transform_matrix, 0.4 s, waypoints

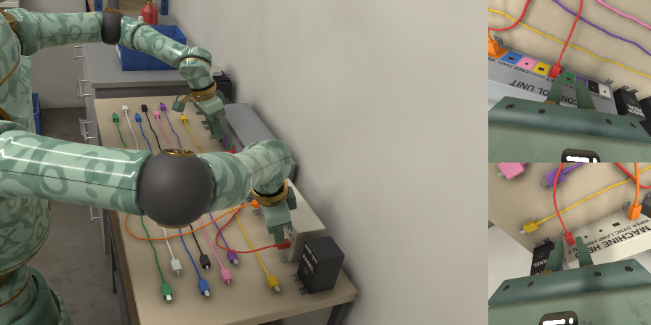R 597 -236 81, 32 8 -94, 13 98 13, 25. L 587 165 94, 33 -4 -94, -12 99 -8, 25. Base. Camera 211 -843 705, 36 76 -54, 93 -35 12
right matrix: -0.938 0.133 0.321 0.597 0.167 0.983 0.081 -0.236 -0.304 0.130 -0.944 0.081; gripper: 0.025
left matrix: -0.936 -0.116 0.333 0.587 -0.136 0.990 -0.038 0.165 -0.326 -0.081 -0.942 0.094; gripper: 0.025
base: 0.000 0.000 0.000

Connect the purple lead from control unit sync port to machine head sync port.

right matrix: -0.820 0.490 0.296 0.574 0.494 0.867 -0.068 -0.233 -0.290 0.090 -0.953 0.093; gripper: 0.032
left matrix: -0.824 -0.481 0.299 0.565 -0.475 0.874 0.098 0.255 -0.309 -0.061 -0.949 0.113; gripper: 0.032
